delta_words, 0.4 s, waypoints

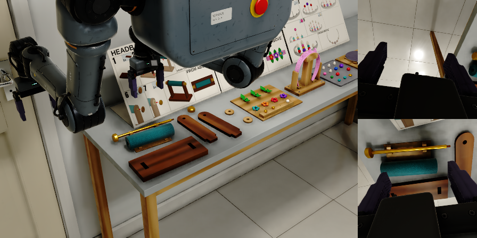R -133 732 1321, 0 100 0, 83 0 56, 94. L -469 721 1180, 0 100 0, 83 0 56, 94. Base. Camera 909, -2 55 84, 100 3 0

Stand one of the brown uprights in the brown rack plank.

R right 50 down 22 away 5 tipnear 3 ccw 1 tipright 2 close 27 L right 22 down 7 away 10 tipaway 5 cw 9 tipleft 6 close 40 B500500500
